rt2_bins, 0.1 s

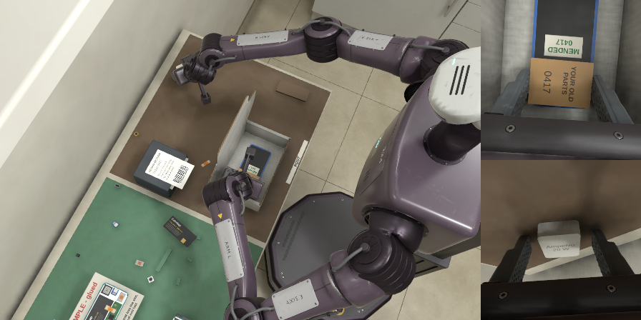R 716 -205 16, 44 -32 -84, 58 81 0, 66. L 397 46 27, 1 -42 -91, -100 0 -1, 64. Base. Camera 296 472 1345, 10 -34 -94, -91 -41 5

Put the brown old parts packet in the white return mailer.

0 128 128 128 128 128 128 103 128 128 128 128 128 128 114 128 128 128
